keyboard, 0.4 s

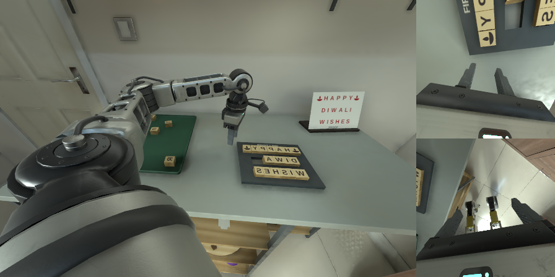R 344 206 36, 0 100 0, 61 0 -79, 110. L 94 322 428, 0 100 0, -42 0 -91, 44. Base. Head 52 37. Camera 390, 0 61 80, 100 0 0

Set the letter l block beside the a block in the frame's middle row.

L> a94 w59 e15
